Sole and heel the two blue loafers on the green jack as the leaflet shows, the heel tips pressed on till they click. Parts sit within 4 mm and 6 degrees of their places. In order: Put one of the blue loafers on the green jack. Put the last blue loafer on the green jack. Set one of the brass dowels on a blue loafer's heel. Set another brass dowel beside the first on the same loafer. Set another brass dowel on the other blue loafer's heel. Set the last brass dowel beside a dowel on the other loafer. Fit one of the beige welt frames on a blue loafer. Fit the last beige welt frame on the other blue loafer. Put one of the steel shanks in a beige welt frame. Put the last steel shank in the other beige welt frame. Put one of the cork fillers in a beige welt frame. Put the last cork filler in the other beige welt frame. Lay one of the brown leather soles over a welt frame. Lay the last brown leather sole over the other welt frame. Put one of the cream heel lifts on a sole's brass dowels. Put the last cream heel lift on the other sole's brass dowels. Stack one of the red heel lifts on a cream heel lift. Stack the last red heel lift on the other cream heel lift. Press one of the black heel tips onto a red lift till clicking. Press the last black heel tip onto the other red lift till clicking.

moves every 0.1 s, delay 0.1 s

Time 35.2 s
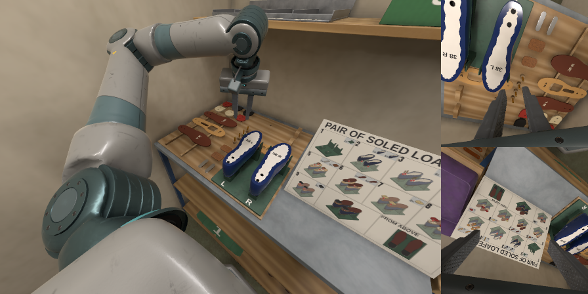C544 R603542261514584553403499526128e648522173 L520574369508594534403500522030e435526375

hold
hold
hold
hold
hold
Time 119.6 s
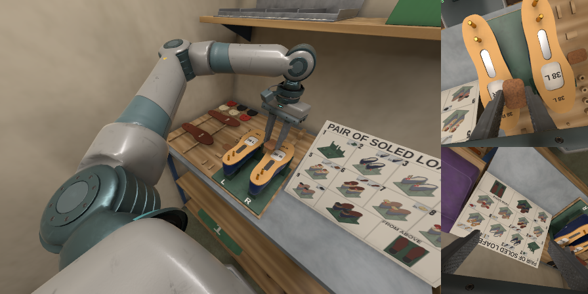C544 R603542261514584552403500526128e647521171 L551595349500600500434500575039e472532379

L513517486500488500500
L505513493
Le504502500
hold
L499499500500500499500
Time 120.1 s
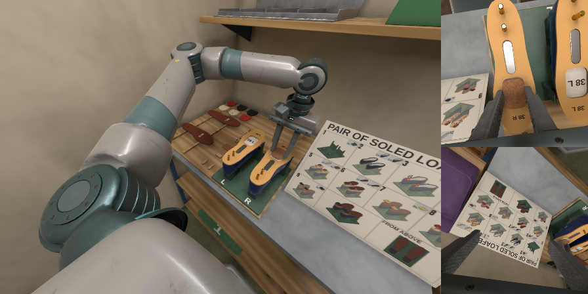C544 R603542261514584553403500526128e647521171 L555600345500600500427500568039e477533378

hold
hold
hold
L499501500
L498503499
L498505499
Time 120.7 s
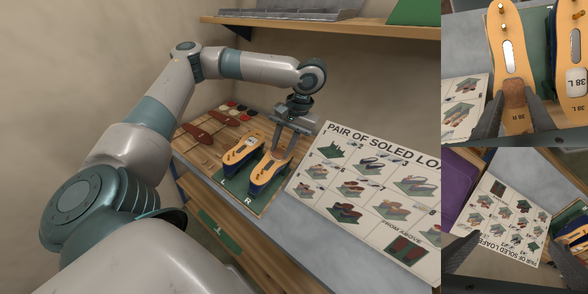C544 R603542261514584553403500526128e647521171 L555600346500600500427500568039e476533378

L498504499
hold
L499501500
hold
hold
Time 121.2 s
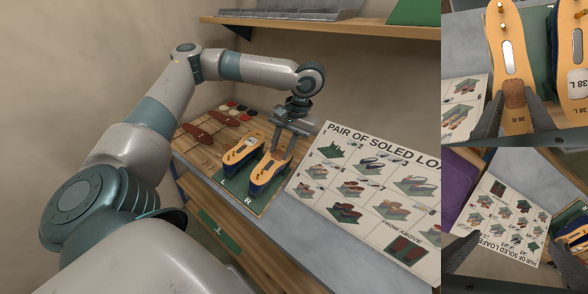C544 R603542261514584553403500526128e647521171 L555601346500600500427500568039e476534379

L499498500
L499497500
hold
L499498499500500500510
L499499499500500500505
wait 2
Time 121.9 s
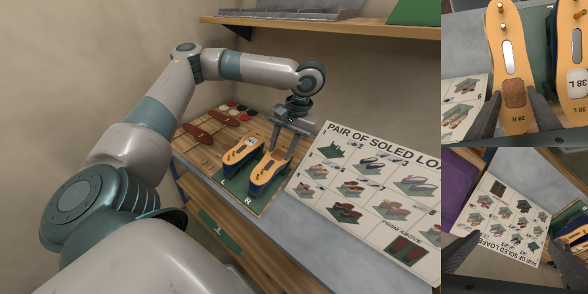C544 R603542261514584553403500526128e647521171 L555601346500600500427500568044e476534378

L499498500
L497489502500505500500
L494478506500510500512
L486473516500516500500
L478475526500520500500
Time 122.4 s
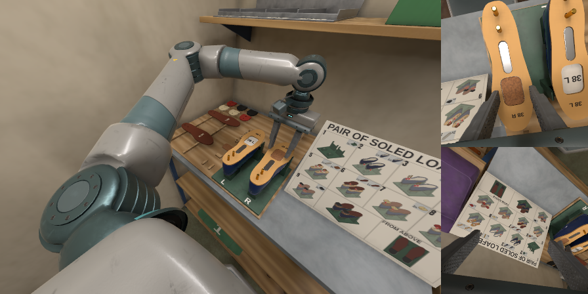C544 R603542261514584553403500526128e647521171 L554597347500600500432500573056e475533378

L472482532500523500500e467499503
L470489535500524500500e465503503
L470495534500525500500e465507503
L470499533500525500500e467509502
L471502531501524500500
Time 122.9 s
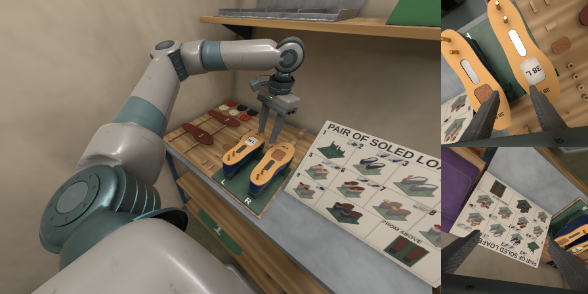C544 R603542261514584553403500526128e647521171 L543591360500600499460501592056e462533379

L471504530501524500500
L471506528501524500500
L470507527500525501500
L470509525500525501500
L470511524500525500500
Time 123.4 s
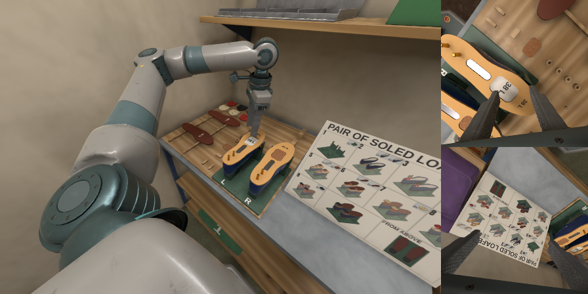C544 R603542261514584553403500526128e647521171 L530594374500600500498500600056e446538380

L469513522501524500500
L468515521501524500500
L469519519501525500500
L471524517500525500500e474513495
L475532513500525500500e476515495
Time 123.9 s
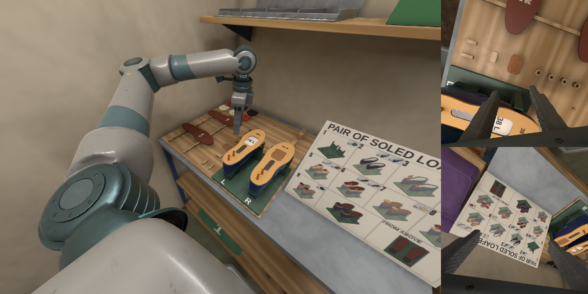C544 R603542261514584553403500526128e647521171 L518600382500600500530500595056e435543378

L479537510500524500500e479514495
L484541506500523500500
L489541504501521500500
L494536502501517500500
L497530500500513500500
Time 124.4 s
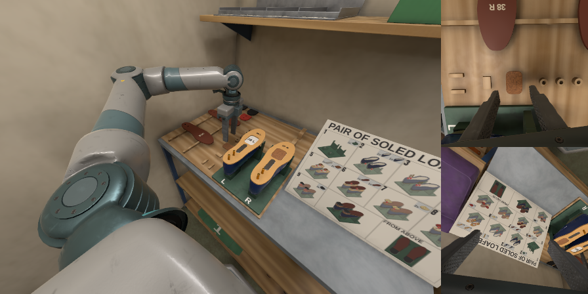C544 R603541261514584553403500526128e647521171 L511617386500600500562500578056e426550376

L498518499500508500500
L499508499
hold
hold
hold
hold
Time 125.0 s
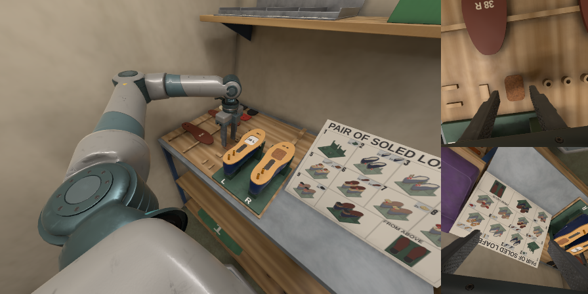C544 R603541261514584553403500526128e647521171 L511622386500600500567500574056e426552376

hold
L500499499
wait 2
L500506499
L500512499500501500500
L500517499
L500518499
L500516499
L500512499
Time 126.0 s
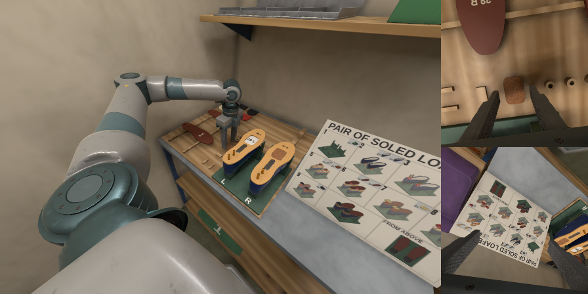C544 R603541261514584552403500526128e647521171 L511628386500600500568500573056e426555376

L500506499
L499503499
hold
L499499499500500500479
hold
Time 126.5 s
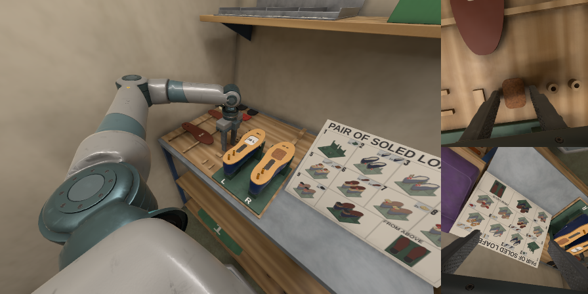C544 R603541261514584553403500526128e647521171 L511630386500600500568500573056e426555376

L500499499
hold
L500497499500499500500
L500486499500493500500
L500474499501486500500
L500466498501481500500
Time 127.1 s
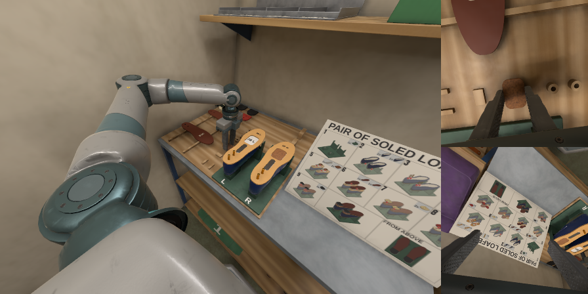C544 R603541261514584552403500526128e647521171 L511629386500600500566500575039e426555376

L500464498500478500500e501484500
L501465497500477500500
L502467497500476500500
L503469495500477500500
L504470495500477500500
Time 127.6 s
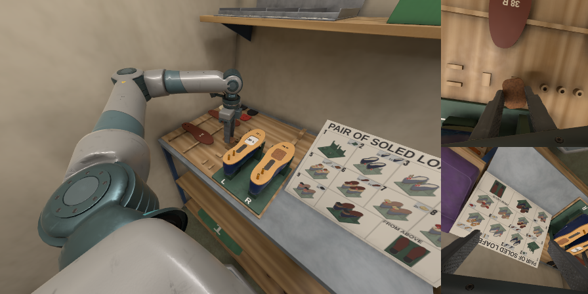C544 R603541261514584553403500526128e647521171 L512614385500600500537500593039e427549376

L505471494500477500500
L506472493500477500500
L508473491500477500500
L510474490499477500500
L512476489500477500500
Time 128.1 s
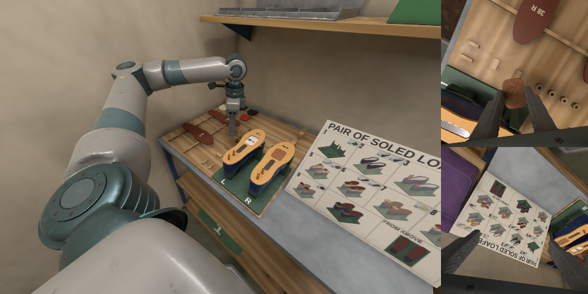C544 R603541261514584552403500526128e647521171 L514604383500600500507500600039e429545377

L514478488500477500500
L516481487500477500500
L518483486500476500500
L520486484499476500500e521486503
L521491482500477500500e523487503
